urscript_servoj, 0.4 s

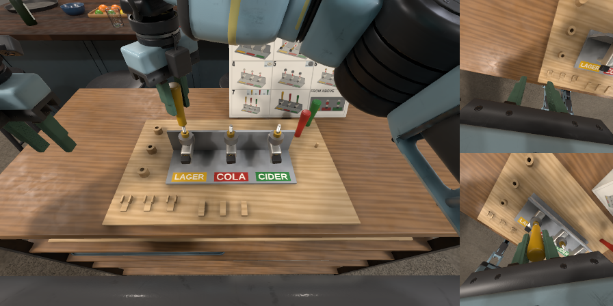R joints 132 -9 -86 61 -77 99 -162, 497 106 208, 0 0 -100, 80 -61 0, 25. L joints 134 67 -87 120 -73 103 -125, 404 316 191, 0 0 -100, 0 -100 0, 40. Torso joints 416. Base. Head 0 51. Camera 185 0 437, 63 0 -78, 0 -100 0
servoj([2.3003, -0.1560, -1.4949, 1.0583, -1.3437, 1.7314, -2.8193]) # right
rq_move(197) # right
servoj([2.3436, 1.1618, -1.5225, 2.0938, -1.2813, 1.7986, -2.1736]) # left
rq_move(163) # left
set_torso([0.416])
set_base([0.000, 0.000, 0.0000])
set_head([-0.0010, 0.8907])

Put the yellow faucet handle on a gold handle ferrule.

servoj([2.2833, -0.1490, -1.5029, 1.0815, -1.3526, 1.7157, -2.8072]) # right
rq_move(255) # right
